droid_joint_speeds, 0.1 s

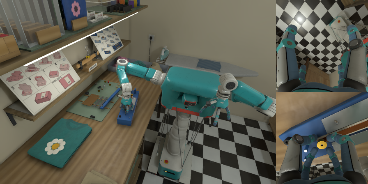R joints -32 97 32 131 -84 84 95, 270 -448 906, -1 0 -100, -50 87 1, 33, tips 0 -23 123, 23 0 123, 0 24 123, -24 0 123. L joints 106 47 -52 94 -66 115 -11, 399 131 1165, 1 0 -100, 0 -100 0, 126, tips 0 73 123, 73 0 123, 0 -73 123, -73 0 123. Torso joints 384. Base. Camera 1165 -82 1773, -78 -24 -58, -32 95 4

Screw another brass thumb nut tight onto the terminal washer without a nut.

[-0.04, -0.05, 0.04, 0.03, -0.01, -0.03, -2.10, 0.73, 0.000, 0.000, 0.000, 0.000, 0.000, 0.000, 0.000, 0.000, 0.000, 0.000, 0.000, 0.000, -0.02, 0.01, 0.00, 0.02, 0.00, -0.01, 0.00, 0.00, 0.000, 0.000, 0.000, 0.000, 0.000, 0.000, 0.000, 0.000, 0.000, 0.000, 0.000, 0.000, 0.006, 0.000, 0.000, 0.00]
